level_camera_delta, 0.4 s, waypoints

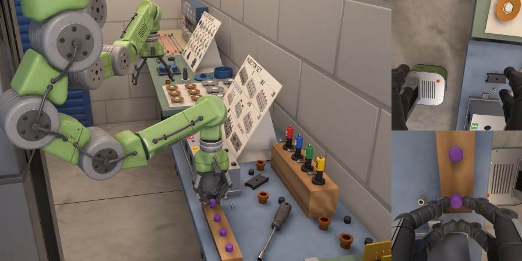R 30 641 991, 0 100 0, -98 0 -18, 13, tips 18 -15 146, 18 14 146, -18 7 143, -18 -7 143. L -176 483 1592, 0 100 0, 96 0 26, 126, tips 18 74 147, 18 -74 147, -18 -74 147, -18 74 147. Base. Camera 682, -1 41 91, 100 2 0

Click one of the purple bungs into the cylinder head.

R490428532500474500487t500508497i500490496m500497499r500503499 L500500500 B500500500
